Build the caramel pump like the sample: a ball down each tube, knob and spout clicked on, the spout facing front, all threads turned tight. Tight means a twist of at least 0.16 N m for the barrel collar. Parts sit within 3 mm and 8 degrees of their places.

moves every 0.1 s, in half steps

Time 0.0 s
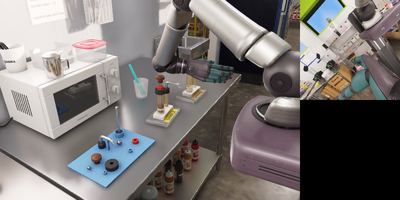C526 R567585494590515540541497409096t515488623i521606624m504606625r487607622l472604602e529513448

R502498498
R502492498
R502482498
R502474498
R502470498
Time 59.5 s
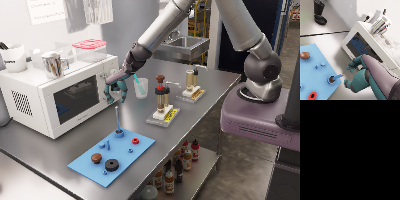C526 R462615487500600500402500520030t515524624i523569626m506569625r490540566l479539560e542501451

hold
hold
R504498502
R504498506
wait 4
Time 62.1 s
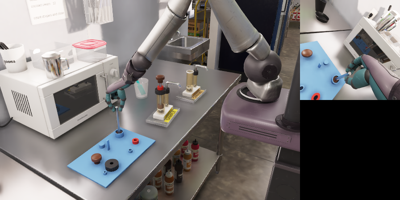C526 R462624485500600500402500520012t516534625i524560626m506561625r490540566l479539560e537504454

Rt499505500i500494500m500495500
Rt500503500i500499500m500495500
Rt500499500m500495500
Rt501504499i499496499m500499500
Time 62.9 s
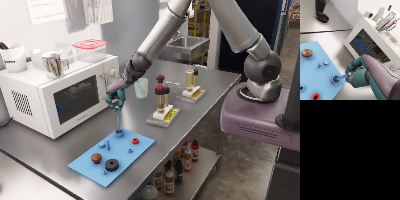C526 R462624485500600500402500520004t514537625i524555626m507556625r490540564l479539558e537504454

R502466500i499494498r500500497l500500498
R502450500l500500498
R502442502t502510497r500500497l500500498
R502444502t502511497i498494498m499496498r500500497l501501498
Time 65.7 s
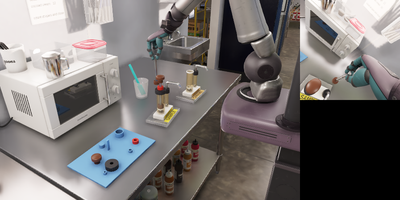C526 R505588544500600499412500548002t514538625i525555626m506555625r490543556l478542551e560491463

R624472595502518500500i497491496m500497499l501500500
R621474591502518500500
R619476589502518500500
R611480582500516500500
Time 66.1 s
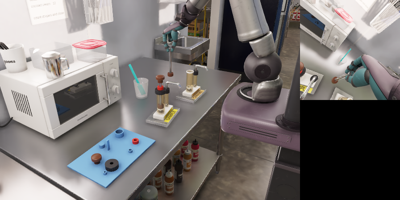C526 R521584557500600500417500556002t514538625i524555626m506555625r490543556l478542551e562491469

R602484572500514500500
R587488562500510500500
R574490552500508500500
R562494543500506498500
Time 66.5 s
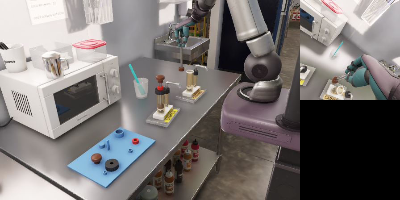C526 R538582569500600500421500562002t514538625i524555626m506555625r490543556l478542551e561493475

R551496536500506500500
R542500529
R536502523500504500500
R531504518
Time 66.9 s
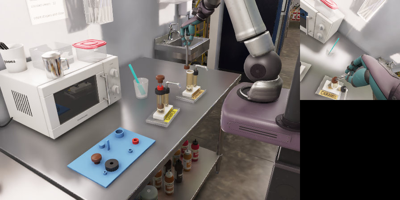C526 R545582575500600500423500564002t514538625i524555626m506555625r490543556l478542551e560494480

R525506514
R519508511
R513510507
R508508503
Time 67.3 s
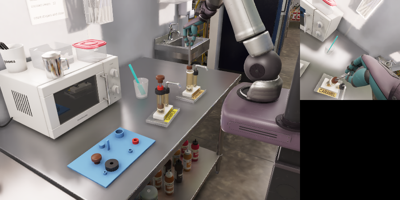C526 R548583577500600500424501564002t514538625i524555626m506555625r490543556l478542551e560495483

hold
hold
hold
hold
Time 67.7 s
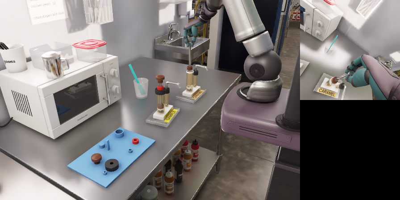C526 R548584577500600500424501564002t514538625i524555626m506555625r490543556l478542551e559496483

R502498500
R504500500
R506506498
R506512496
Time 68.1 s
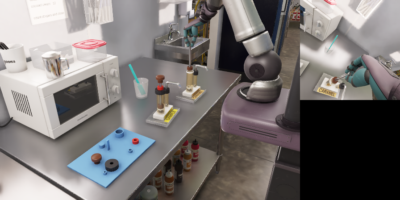C526 R549584577500600500424501564002t514538625i524555626m506555625r490543556l478542551e559496484

R506516496
R504518498
R502518498
R502514498
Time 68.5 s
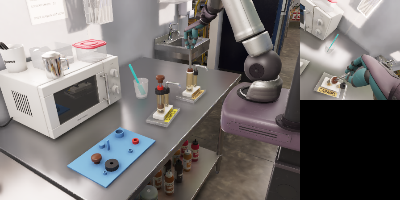C526 R549587577500600500424500564002t514538625i524555626m506555625r490543556l478542551e559496485

R502508498
hold
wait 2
R502514498t504517494i498488496m500496498
R504524498t505519492i497487495m500494497
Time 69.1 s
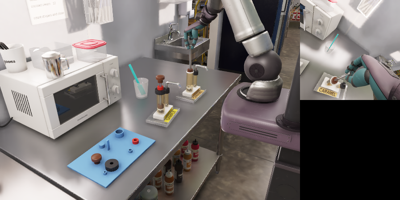C526 R549588577500600500424500565002t514538625i524555626m506554625r490543556l478542551e559496485

R506540496
R508556493500500500500i496487495
R508568493
R508576493
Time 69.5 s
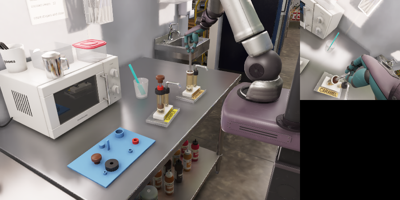C526 R549593577500600500424500565001t514538624i524555626m506554624r490543556l478542551e558498487

R506578496
R504578496
R504572496
R502566496e494520533
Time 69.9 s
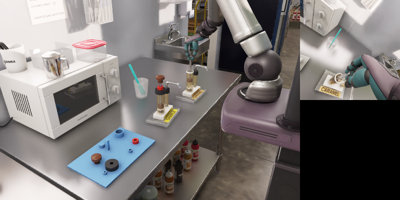C526 R550603577500600500424499565001t514538624i524555626m506554624r490543556l478542551e556501492

R504556496
R504546498
R502534496
hold
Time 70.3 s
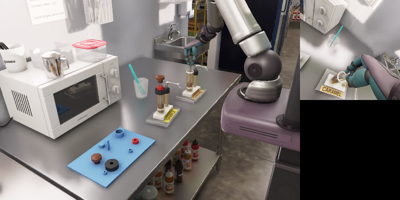C526 R550609577500600500424499565001t514538624i524555626m506554624r490543556l478542551e556503496

R502516496
Rt504519493m500496499
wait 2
Rt502510497i498493498m500498499
Rt501500500i500499500m500500499
R504510498t500498500i500502500m500502500
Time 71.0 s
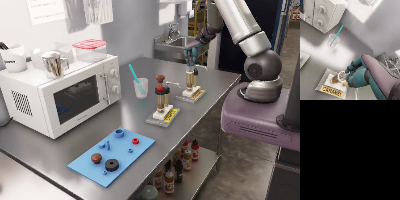C526 R550610577500600500424500565003t514537624i524556627m506554624r490543556l478542551e556503496

R502506496t500496500i500504499m500504500
R498486494t500490500i501512499m500512501r500499502l500499501
R493468487t501477500i500523499m500526501r500496504l501497503
R482454475506498498500t501473500i499530498m500532500r500499505l500499504
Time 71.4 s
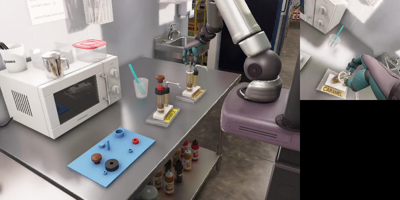C526 R549608576500600500424500565036t515522625i525573626m506573625r490541558l478540553e556502495

R471450464510494497500t501480500i499520499m500520500r500499503l500499503
R458452451517486493500i499508500r500500506l501499505
R449458440525482490500t500497500m500500501
R440462428531476488500r500499504l501500504
